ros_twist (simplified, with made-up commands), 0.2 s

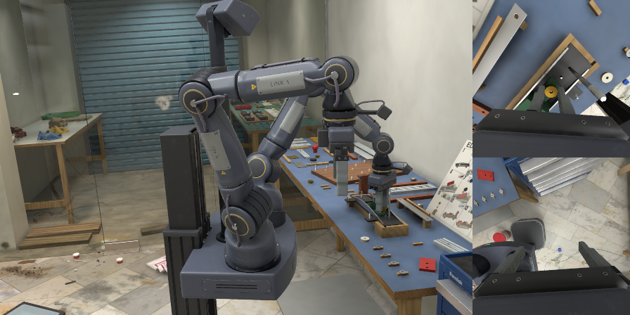R 289 -370 1213, 0 0 -100, 0 -100 0, 110. L 470 236 931, 0 0 -100, -62 -79 0, 26. Base. Camera 228 -1295 1499, -16 96 -24, 99 15 -6

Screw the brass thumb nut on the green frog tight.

right_twist: {linear: {x: 0.000, y: 0.000, z: 0.000}, angular: {x: 0.00, y: 0.00, z: 0.00}}
right_gripper: {position: 0.110}
left_twist: {linear: {x: 0.004, y: 0.001, z: -0.004}, angular: {x: 0.00, y: 0.00, z: -1.44}}
left_gripper: {position: 0.021}
cmd_vel: {linear: {x: 0.000, y: 0.000}, angular: {z: 0.00}}
